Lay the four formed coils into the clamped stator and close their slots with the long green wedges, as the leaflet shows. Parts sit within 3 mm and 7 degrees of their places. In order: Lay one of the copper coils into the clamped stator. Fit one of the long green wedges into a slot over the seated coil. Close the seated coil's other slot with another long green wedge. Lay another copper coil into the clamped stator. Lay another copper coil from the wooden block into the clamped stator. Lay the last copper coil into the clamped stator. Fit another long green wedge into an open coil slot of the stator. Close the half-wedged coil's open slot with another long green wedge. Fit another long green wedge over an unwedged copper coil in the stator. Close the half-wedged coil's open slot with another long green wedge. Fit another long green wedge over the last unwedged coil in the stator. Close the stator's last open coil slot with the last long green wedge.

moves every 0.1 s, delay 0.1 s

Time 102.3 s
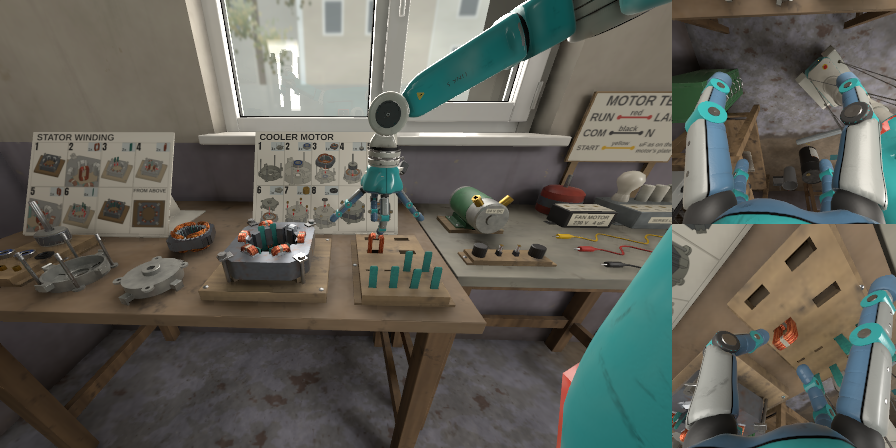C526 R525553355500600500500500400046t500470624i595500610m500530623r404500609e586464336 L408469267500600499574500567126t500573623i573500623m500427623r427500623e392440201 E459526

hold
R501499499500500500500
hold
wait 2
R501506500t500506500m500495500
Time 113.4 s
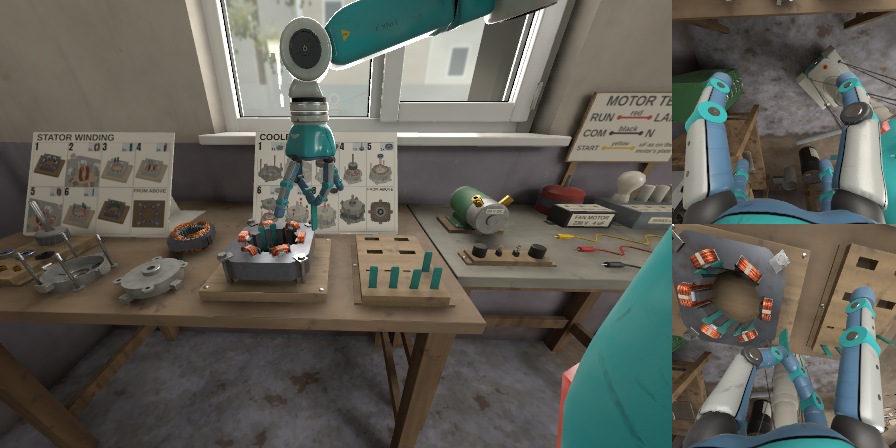C526 R489535342501600500585499447000t500496622i584500618m500505622r420500620e558460340 L408469267500600499574500567126t500573623i573500623m500427623r427500623e392440201 E459526

R440501504501471500500
R448503503501474500500r502500501
R466508502501481501500
R484511501500488501500
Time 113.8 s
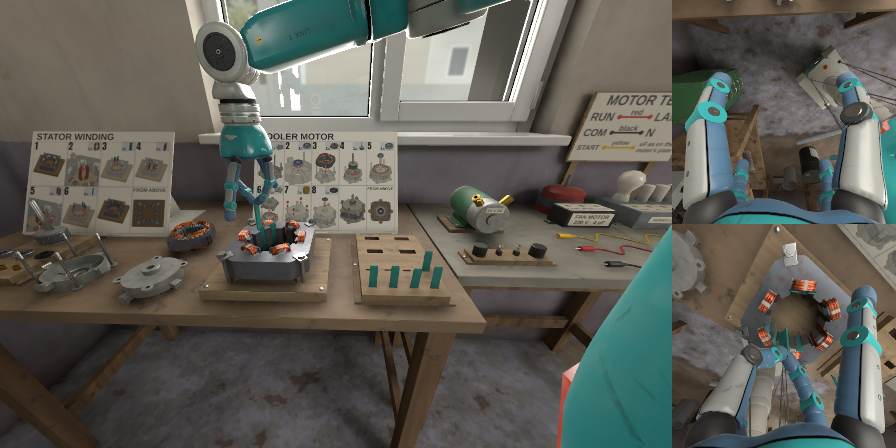C526 R463536343501600500599499487000t500496622i585500618m500505622r423500621e533466335 L408469267500600499574500567126t500573623i573500623m500427623r427500623e393440201 E459526

R495507501500494501500
hold
hold
hold
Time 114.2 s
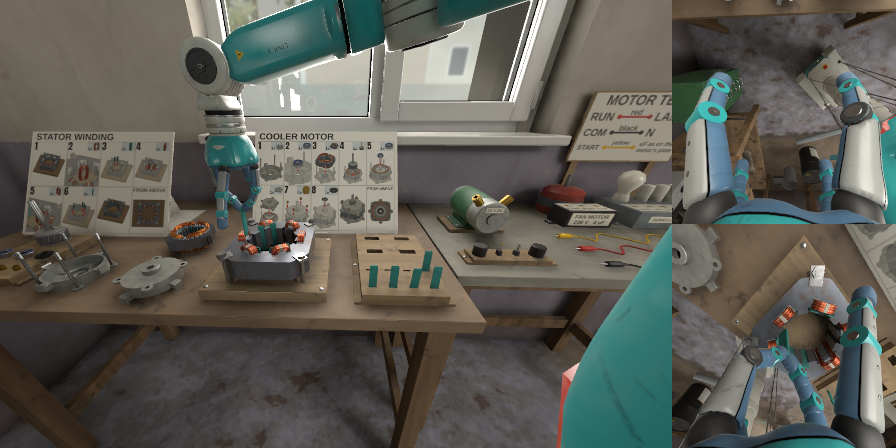C526 R458539344500600500600500498000t500496622i585500618m500505622r424500622e528469334 L408468267500600499574500567126t500573623i573500623m500427623r427500623e392440201 E459526

hold
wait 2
R502498499
hold
hold
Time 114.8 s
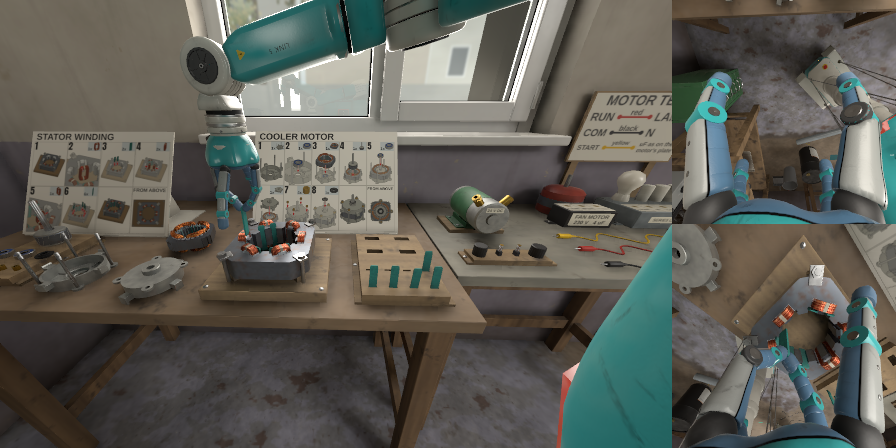C526 R458539344500600500600500498000t500496622i585500618m500505622r424500622e529469334 L408469267500600499574500567126t500573623i573500623m500427623r427500623e392440201 E459526

hold
R498502499500500499500
R496505499500500498500
R497506499500500498500
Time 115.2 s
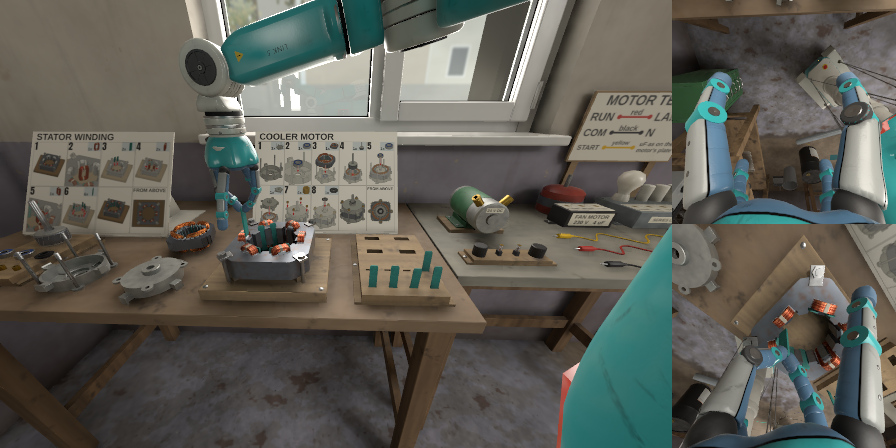C526 R458540344501600500600499498000t500496622i585500618m500505622r424500622e528469334 L408468267500600499574500567126t500573623i573500623m500427623r427500623e392440201 E459526

R498506500
R499505500500501499500
R500504499
R500503499
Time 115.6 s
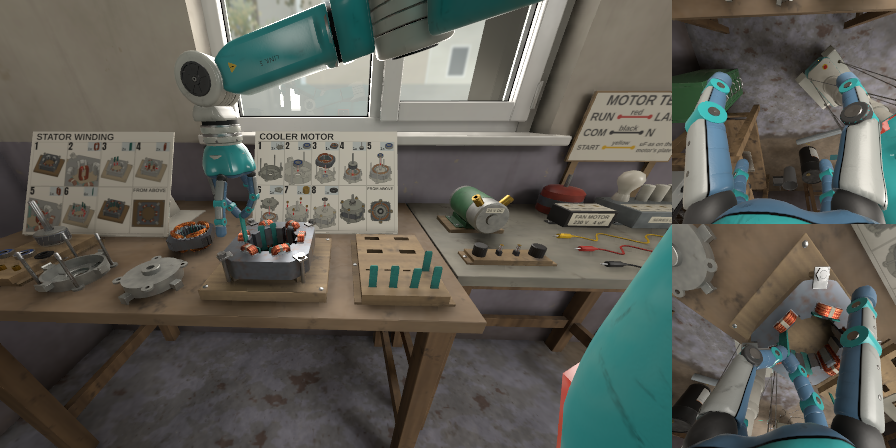C526 R457543344503600500600497497000t500496622i585500618m500505622r424500622e525471332 L408468267500600499574500567126t500573623i573500623m500427623r427500623e392440201 E459526

R501502499
hold
hold
hold
R500503500
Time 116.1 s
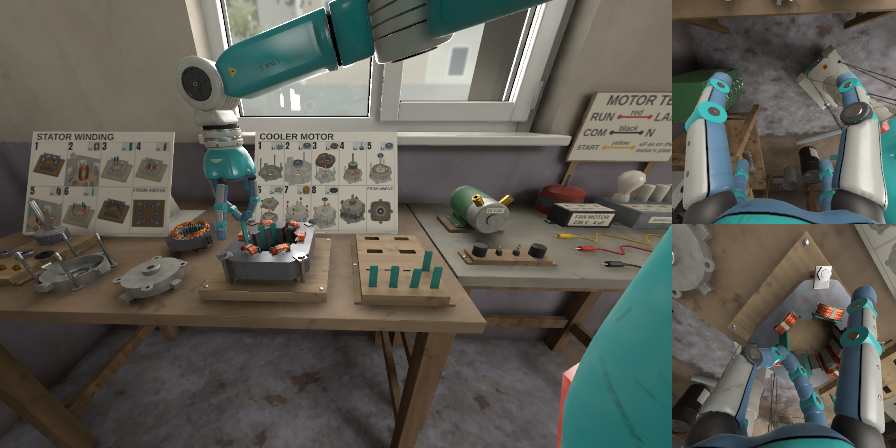C526 R457544344503600500600497497000t500496622i585500618m500505622r424500622e525472332 L408469267500600499574500567126t500573623i573500623m500427623r427500623e392440201 E459526

R500508500
R501512499
R501513499
R500512499
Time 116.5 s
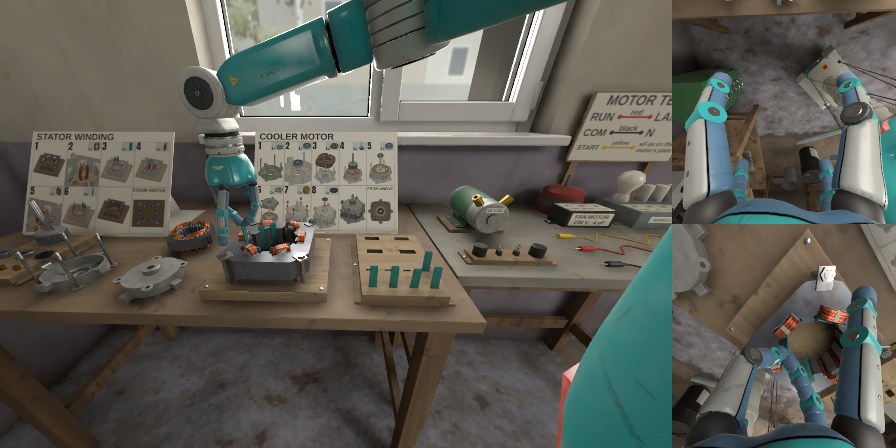C526 R457548344503600500600497497000t500496622i585500618m500505622r424500622e524474332 L408469267500600499574500567126t500573623i573500623m500427623r427500623e392440201 E459526

R501510499
R501505499
hold
hold
